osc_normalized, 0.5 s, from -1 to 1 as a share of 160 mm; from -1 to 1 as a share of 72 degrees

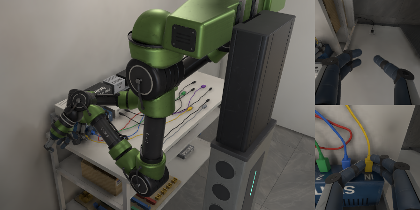R 625 16 813, 4 7 -100, -16 99 7, 9, tips 0 -12 144, 12 14 146, -12 15 146. L 493 276 971, 43 -1 -90, 1 100 0, 24, tips 0 21 145, 12 -20 147, -12 -20 147. Base. Camera -384 870 1764, 49 -70 -51, -81 -59 3

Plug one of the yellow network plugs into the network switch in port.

[-0.175, -0.021, 0.160, -0.002, -0.004, 0.100, 0.61, 0.000, -0.084, 0.024, 0.000, 0.074, 0.021, 0.000, 0.071, 0.016, 0.000, 0.000, 0.000, 0.000, 0.000, 0.000, 0.62, 0.000, 0.000, 0.000, 0.000, 0.000, 0.000, 0.000, 0.000, 0.000, 0.000, 0.000, 0.000]
